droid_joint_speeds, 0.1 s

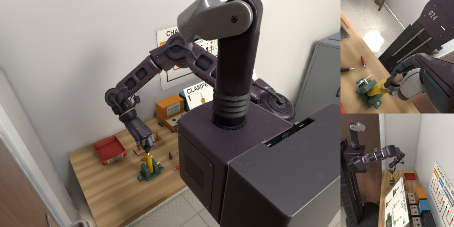R joints 113 -8 -129 83 -27 81 42, 364 63 153, 0 0 -100, -95 -31 0, 20, tips 13 23 104, 20 56 106, 5 55 105, -9 36 47, -18 35 43. Torso joints 655. Base. Camera -189 265 697, 71 -40 -58, -52 -85 -6

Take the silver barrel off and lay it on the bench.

[0.12, 0.48, 0.34, 0.20, 0.20, -0.15, 1.03, 0.94, 0.000, 0.000, 0.000, 0.000, 0.000, 0.000, 0.000, 0.000, 0.000, 0.000, 0.000, 0.000, 0.000, 0.000, 0.000, -0.003, 0.000, 0.000, 0.00]
